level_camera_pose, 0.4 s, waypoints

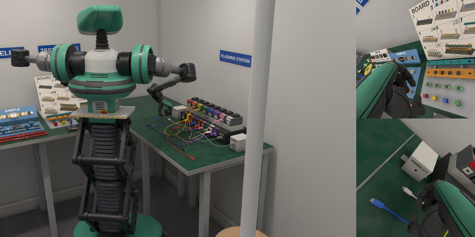R -91 726 2166, -9 100 -5, 85 10 51, 6, tips 17 32 106, 18 62 107, 6 44 74, -10 40 66, -21 39 60. L -691 516 2126, -1 100 -1, 93 0 -36, 8, tips 18 -31 107, 18 -64 108, 6 -44 75, -10 -40 66, -21 -39 59. Base. Camera 763, 0 32 95, 100 0 0
R477682791491600495585510551006t500500500i500500500m500500500r500500500l500500500 L327629781499600499593500464008t500500500i500500500m500500500r500500500l500500500 B500500500

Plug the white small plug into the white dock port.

R479682792493600496585508552007t500499500i500501500 L327629781499600499593500464009
